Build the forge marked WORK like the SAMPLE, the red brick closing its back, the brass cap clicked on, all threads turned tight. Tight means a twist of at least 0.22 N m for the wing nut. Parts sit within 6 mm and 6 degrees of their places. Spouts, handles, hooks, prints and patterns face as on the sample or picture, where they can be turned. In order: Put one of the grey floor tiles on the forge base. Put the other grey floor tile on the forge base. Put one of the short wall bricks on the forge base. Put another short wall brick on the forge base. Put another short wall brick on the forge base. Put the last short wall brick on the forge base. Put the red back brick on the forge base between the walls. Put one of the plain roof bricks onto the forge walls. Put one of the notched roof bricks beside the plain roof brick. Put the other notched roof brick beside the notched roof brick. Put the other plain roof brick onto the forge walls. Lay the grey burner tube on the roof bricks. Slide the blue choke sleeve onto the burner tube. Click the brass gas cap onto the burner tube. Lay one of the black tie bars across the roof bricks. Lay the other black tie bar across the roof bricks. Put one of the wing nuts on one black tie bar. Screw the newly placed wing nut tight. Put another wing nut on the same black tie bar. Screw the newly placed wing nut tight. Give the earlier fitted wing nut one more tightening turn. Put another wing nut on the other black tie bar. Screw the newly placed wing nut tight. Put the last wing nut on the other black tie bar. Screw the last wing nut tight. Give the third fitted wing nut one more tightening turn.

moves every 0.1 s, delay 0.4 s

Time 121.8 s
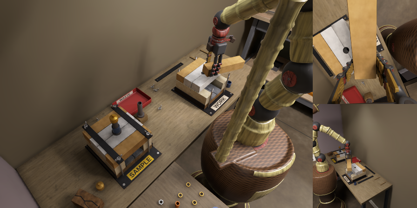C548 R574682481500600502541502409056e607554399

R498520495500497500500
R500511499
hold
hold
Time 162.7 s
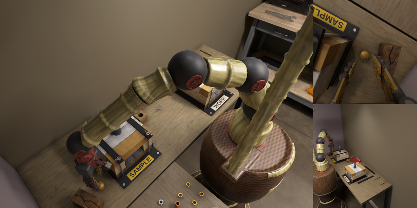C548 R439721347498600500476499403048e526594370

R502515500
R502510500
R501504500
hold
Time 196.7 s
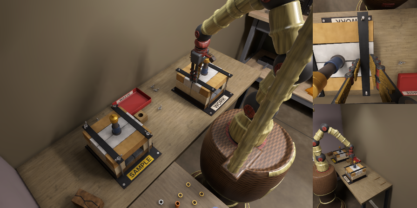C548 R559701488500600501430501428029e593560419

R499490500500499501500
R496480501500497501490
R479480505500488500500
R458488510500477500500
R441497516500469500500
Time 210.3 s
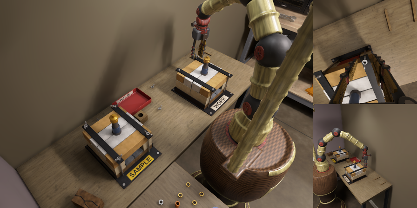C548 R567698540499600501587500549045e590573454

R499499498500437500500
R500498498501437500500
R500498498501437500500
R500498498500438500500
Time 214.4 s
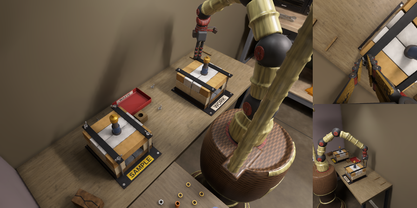C548 R568699540500600501492501400014e590573454

R500497501501563500500
R500497501501563500500
R500497501501563500500
R501497501501563501500
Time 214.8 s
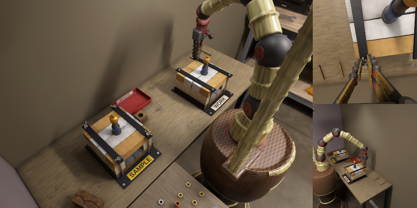C548 R567699540500600500417500444014e590573454

R501497501501563500500
R501497501501563500500
R502497501501563500500
R502497501501563500500
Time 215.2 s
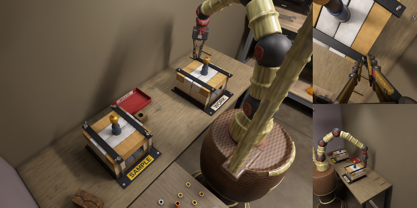C548 R567699540500600500405500530013e590573454

R502497501500563500500
R502497500500563500500
R502497500500563500527
R502497500500563499500
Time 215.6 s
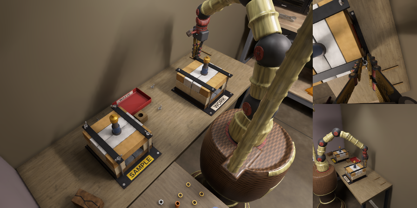C548 R567699540499600501465499593013e590573454

R502497499500559499532
R502497499500538500500
R502497499501515500500
hold
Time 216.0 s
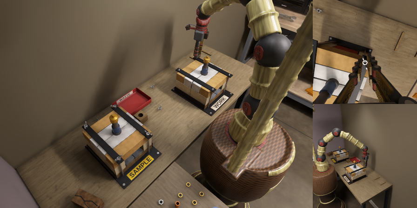C548 R567699540499600501551500586013e590573454

R500498498
hold
hold
hold
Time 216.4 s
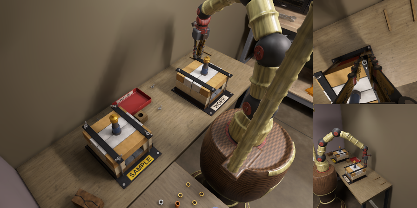C548 R567698541499600501589501545021e591573454

hold
hold
R500498498500475500500
R500498498500450500500
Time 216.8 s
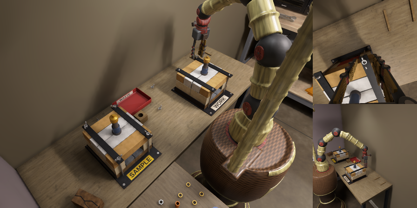C548 R567698541499600501589500545046e591573454

R500498499500438500500
R500499499500438500500
R500499498500437500500
R500498498501437500500
R500497498501437500500
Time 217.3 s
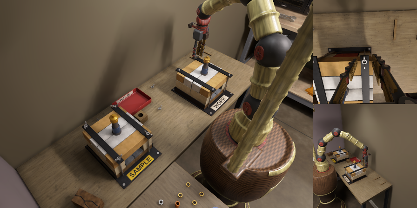C548 R567698540499600501561500580046e591573454

R500498498501437500500
R500499499500437499500
R500499499500437499500
R500498499500438500500
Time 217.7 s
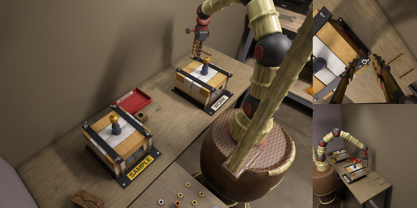C548 R567698540499600501475499597046e591573454

R500498498500438500500
R500497498500437500500
R500498498501437500500
R500498499501437500500
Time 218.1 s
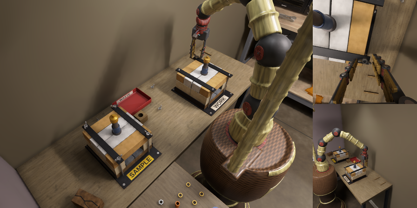C548 R567699540500600501409499541046e590573454

R500499498500437500500
R500498499500437500500
R500498499500438500500
R500498499501438500500
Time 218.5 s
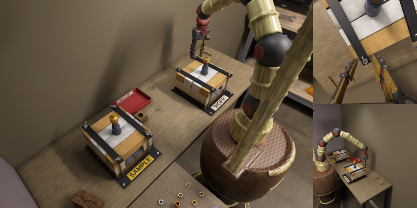C548 R567698540499600501411500454046e590573454

R500498498501437500500
R500498498501437500500
R500498498501437499500
R500499498500437499500
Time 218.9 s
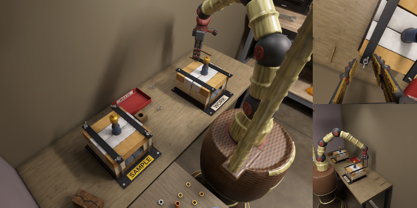C548 R567698541499600501480500402046e590573454

R500498498500437500476
R500498499500438500500
R500498499501442500472
R500498498500462500500
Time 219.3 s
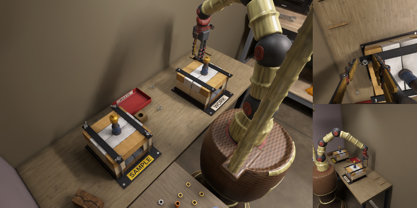C548 R567698540500600501565501424046e590573454

R500498498500485500500
hold
hold
hold
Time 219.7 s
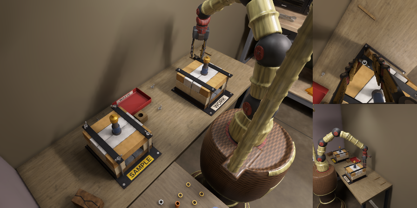C548 R567699540500600501600500498042e590573454

hold
hold
R500498499500525500491
R500498499500550500491
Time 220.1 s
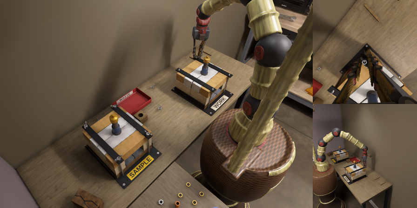C548 R567699540500600501600500503018e590573454

R500498499500562500491
R500498499500562500500
R500498498500563500492
R500498498500563500493
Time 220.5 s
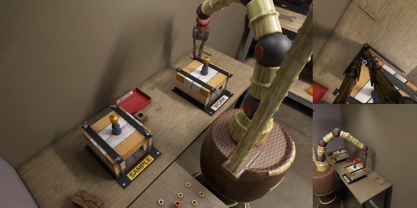C548 R567699540500600501598500481018e590573454

R500498499500563500493
R499498499500563500500
R499498499500563500500
R499498500500563500500
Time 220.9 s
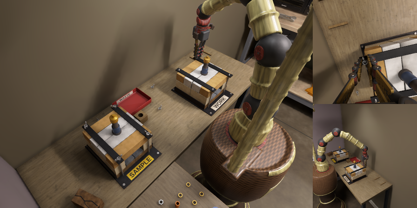C548 R567699540499600501546501411014e590573454

R499497500500563501500
R499497500500563501500
R500497501501563501500
R500497501501563500500
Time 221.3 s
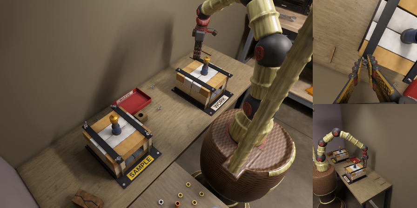C548 R568699540500600501460501408014e590573454

R500497501501563500500
R500497501501563500500
R501497501501563500500
R501497501501563500500
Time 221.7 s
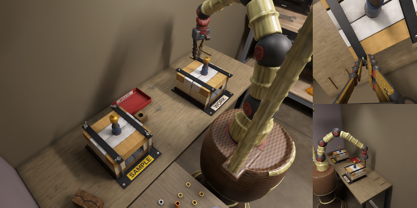C548 R567699540500600500403500475014e590573454

R501497501501563500500
R502497501501563500500
R502497501501563500500
R502497501501563500500
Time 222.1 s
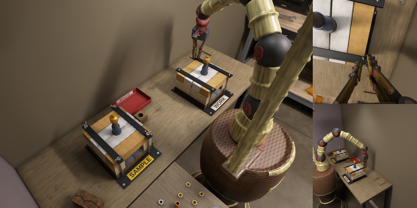C548 R567699540500600500420500560014e590573454

R502497500500563500500
R502497500500563500527
R502497500500563500500
R502497499500559499532
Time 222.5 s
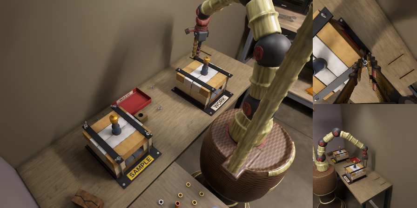C548 R567699540499600501497499600014e590573454

R502497499500538499500
R501498499500515500500
hold
hold
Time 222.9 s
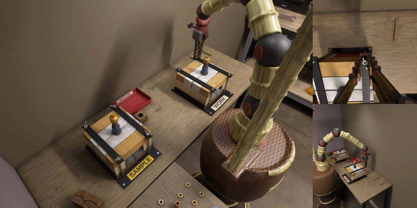C548 R567699540499600501576500565015e590573454

hold
hold
hold
R500498498501475500500
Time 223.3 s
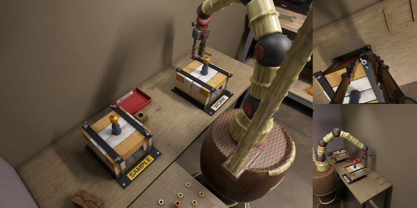C548 R568698541499600501589501545045e591573454

R500498498501450500500
R500498498500438500500
R500498498500437499500
R500498499501437500500
R500498499500437500500
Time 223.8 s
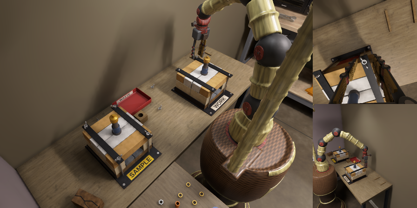C548 R567699541499600501583500556046e591573454

R500498498500438500500
R500498498500438500500
R500498498501437500500
R500498499501437500500
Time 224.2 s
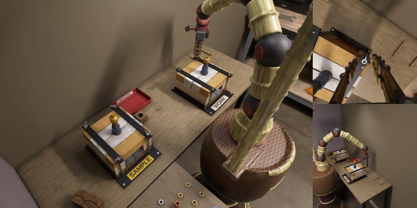C548 R567698540500600501508499600046e590573454

R500499498500437500500
R500499499500437499500
R500498499500437500500
R500498499500437500500
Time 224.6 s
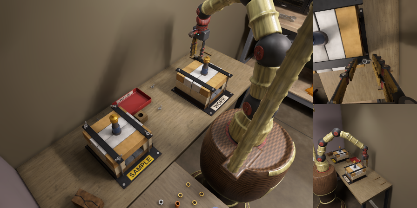C548 R567698540499600501427499569046e590573454

R500498498501438500500
R500498498501438500500
R500498498500437500500
R500498499500437500500
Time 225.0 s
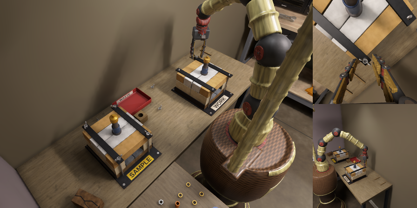C548 R567699540500600501401500485046e590573454

R500499499501437500500
R500498499501437500500
R500498498501437499500
R500498498501438499500
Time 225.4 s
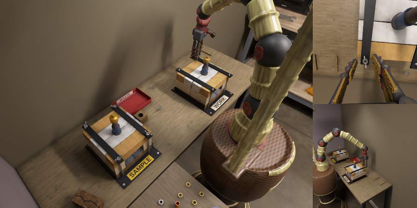C548 R567698540499600501450500414046e590573454

R500498498500438500500
R500498498500437500476
R500498499500437500500
R500498498500441500472
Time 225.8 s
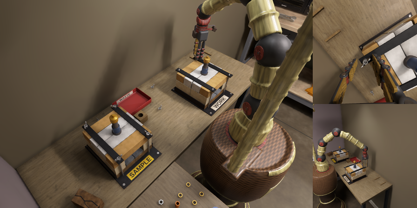C548 R567698541500600501537501407046e590573454

R500498498500462500500
hold
hold
hold
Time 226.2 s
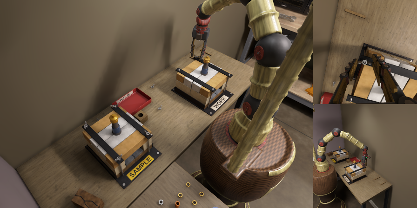C548 R567698540500600501596501471046e590573454

hold
hold
hold
R500498499501525500491
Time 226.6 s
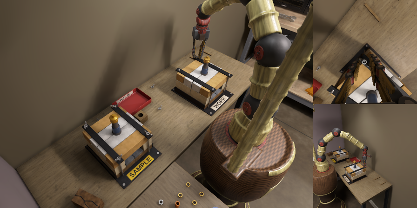C548 R568699540500600500600500504022e590573454

R500498499500550500491
R500498499500562500491
R500498499500563500500
R499498499500563500500
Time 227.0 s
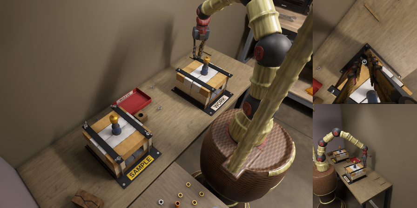C548 R567699540500600501600500504018e590573454

R500498498500563500492
R499498499500563500492
R499498499500563500493
R499498499500563500500
